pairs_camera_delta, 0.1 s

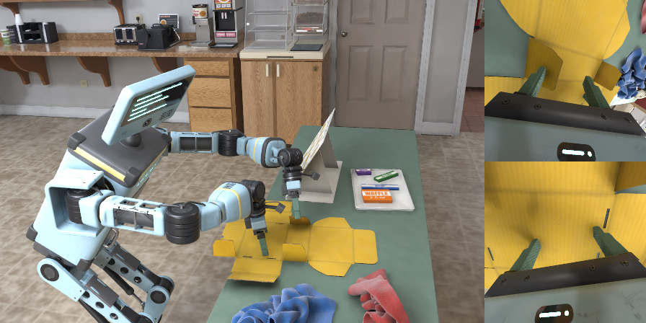R 72 281 1683, 20 89 40, 7 40 -92, 99. L 196 191 1738, 12 99 -10, -12 -9 -99, 72. Base. Camera 952, -5 -91 -40

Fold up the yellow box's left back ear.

R: position x=+1 y=+10 z=+5 rotation rx=-0.2 ry=-0.2 rz=-0.1 grip=+1 | L: position x=-2 y=+23 z=-6 rotation rx=-2.3 ry=+2.3 rz=+0.1 grip=-1 | base forward=+0 left=+0 turn_left=+0.0
